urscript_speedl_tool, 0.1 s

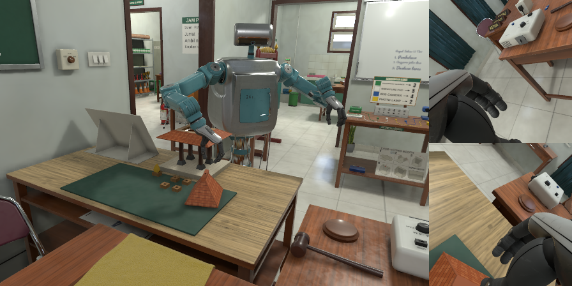R -5 404 1098, -7 99 8, 95 9 -30, 33, tips 15 23 124, 21 71 126, 4 71 126. L 625 328 1445, 3 100 -8, -44 8 89, 45, tips 15 -17 124, 21 -77 125, 4 -77 126. Base. Camera 592, 1 30 95, 100 -2 0

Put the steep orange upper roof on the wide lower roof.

speedl(in_tool([-0.045, -0.046, 0.093, -0.26, -0.13, -0.37]), a=5) # right
rq_move(168) # right
set_thumb([0.000, 0.000, 0.000]) # right
set_index([0.000, 0.000, 0.000]) # right
set_middle([0.000, 0.000, 0.000]) # right
speedl(in_tool([0.000, 0.000, 0.000, 0.00, 0.00, 0.00]), a=5) # left
rq_move(136) # left
set_thumb([0.000, 0.000, 0.000]) # left
set_index([0.000, 0.000, 0.000]) # left
set_middle([0.000, 0.000, 0.000]) # left
set_base([0.000, 0.000, 0.00])
